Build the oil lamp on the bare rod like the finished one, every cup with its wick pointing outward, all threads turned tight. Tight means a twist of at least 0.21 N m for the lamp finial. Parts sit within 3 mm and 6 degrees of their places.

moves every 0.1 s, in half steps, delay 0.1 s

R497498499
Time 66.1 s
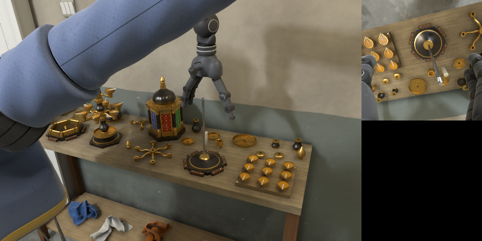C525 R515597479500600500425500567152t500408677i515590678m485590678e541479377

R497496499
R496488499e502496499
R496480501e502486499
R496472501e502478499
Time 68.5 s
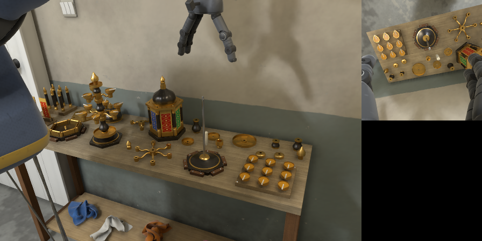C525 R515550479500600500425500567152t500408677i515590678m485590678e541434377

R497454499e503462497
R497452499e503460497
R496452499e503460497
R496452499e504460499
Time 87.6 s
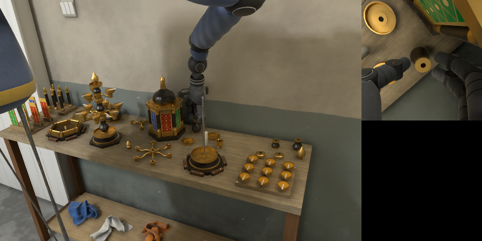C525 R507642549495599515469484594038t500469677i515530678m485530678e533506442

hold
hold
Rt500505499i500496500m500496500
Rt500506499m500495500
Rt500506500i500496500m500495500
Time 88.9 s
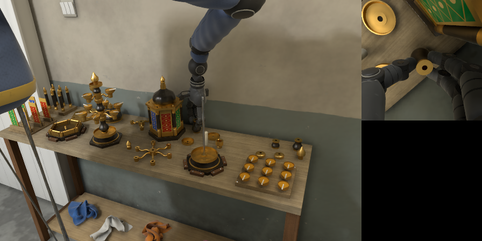C525 R507644549495599515469484594015t500480677i515519678m485517678e533507442

Ri500495500m500501499
Rt500502499i500500499m500498499
Rt500506498i500498498m500495499
R497498499t500507498i500497498m500494499
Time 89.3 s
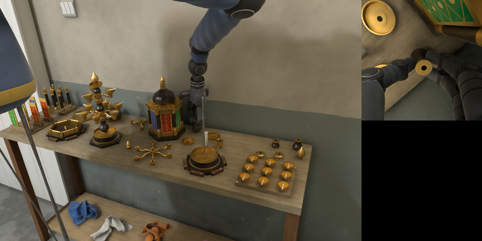C525 R507644549495599515469484594015t500479677i515517678m485517678e533507442

Rt500507498i500496499m500494499
Ri500495499m500494498
hold
hold
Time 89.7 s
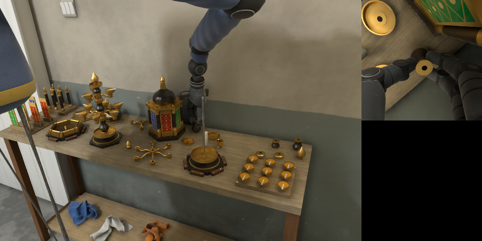C525 R507644549495599515469484594012t500481676i515516678m485516678e533507442

R497476499m500494498
R499452496
R511430482e525460479
R523420461i500496498e537450460
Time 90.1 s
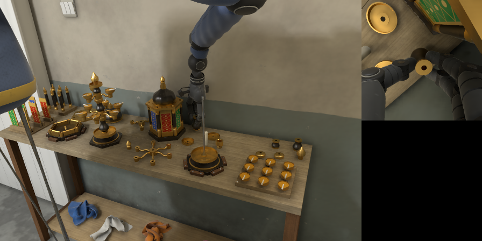C525 R507638549495599515469484594012t500481677i515516678m485515678e534505441

R530414444t500507497m500494498e544448443
R530412431t500508497i500495498m500493498e546450430
R528412425t500509496m500492497e543452427
R526414426e540452423
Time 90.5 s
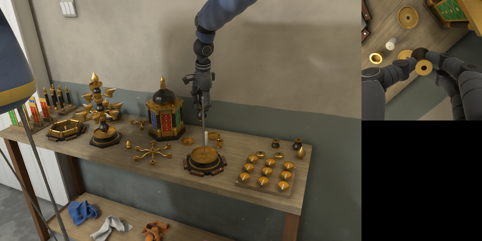C525 R514621536496599515469484594012t500481676i515516678m485515678e544494428

R523416425t500509497i500494498e536448425
R521418423m500492497
R520414422
R521416423
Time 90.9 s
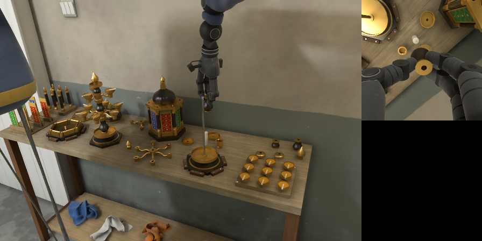C525 R519604520496599515469484594011t500481676i515516678m485515678e552483411

R523414423
R521416423e517452420
R521412423e516450416
R520414428
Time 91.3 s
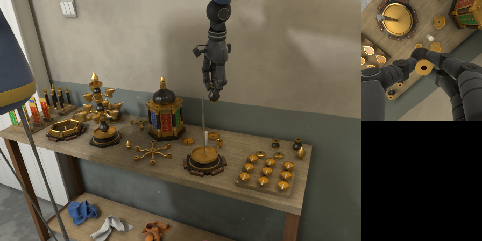C525 R524586503496599516469484594011t500481676i515516678m485515678e556473392

R517428437
R511444452
R506468475
R502486493
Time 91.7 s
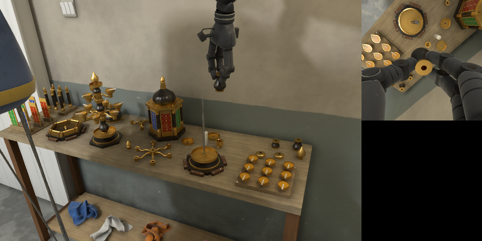C525 R528573491496599516469484594011t500481676i515516678m485515678e558466377

hold
hold
R486496496
R476496491498500501500
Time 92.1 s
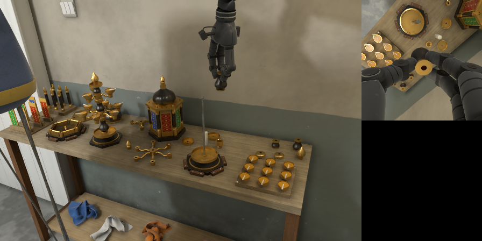C525 R528573491495599515469485594011t500481676i515516678m485515678e558465376

R461498486496500499500e501496504
R452500482495500497500i500495499m500491497e499496515
R444498483495500497500e499500515
R444496485496500499500e498498518
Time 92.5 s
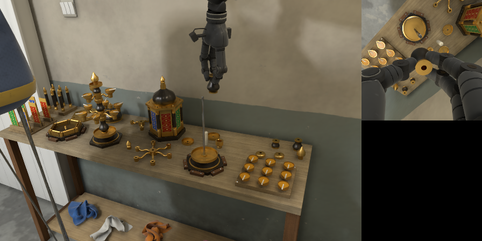C525 R520573488496599512469487594011t500481676i515516678m485515678e558464378

R454502484494500500500e500496513
R469496489e499482509
R483506493e498486507
R493508498e500490500
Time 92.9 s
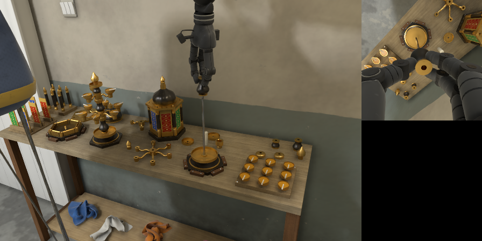C525 R512574485496600509469490595011t500481677i515516678m485514678e557462382

R498510501e500496500
R497512499
R496504499
hold
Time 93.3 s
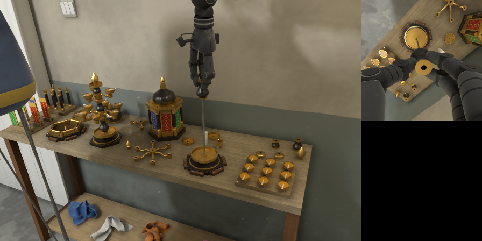C525 R512577485496600509469490595011t500481677i515516678m485514678e557461383

hold
hold
hold
R498516501
R498538501
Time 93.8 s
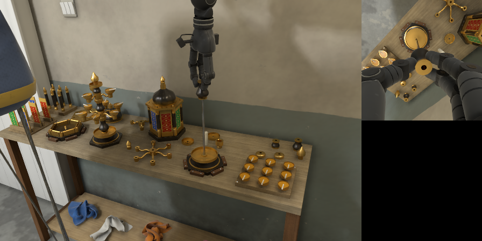C525 R511577485496600509469490595011t500481677i515516678m485514678e557461383

R496552499501500496500
R496552499503500491500
R493554498506502481500e500530519
R492552496509504472500e499526528
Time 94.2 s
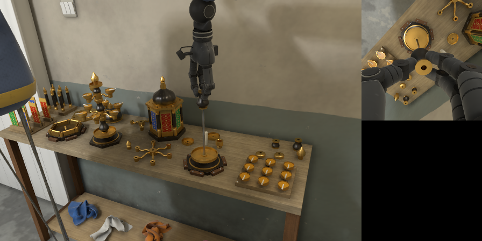C525 R512587485499600510468490594011t500481677i515515678m485514678e557467385

R491550497511502465500
R489552498513502464500
R491552499511502471500e493536542
R492554496508502478500
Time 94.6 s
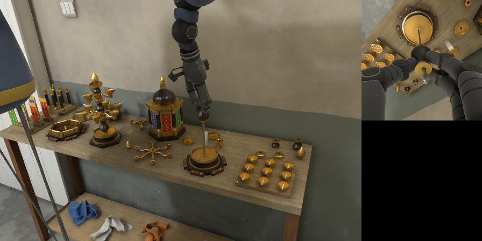C525 R511599485521596517468490594012t500481677i515516678m485515678e556473394

R495556497
R497556497m500490495
R497556497501500497500
R497556499e496540499
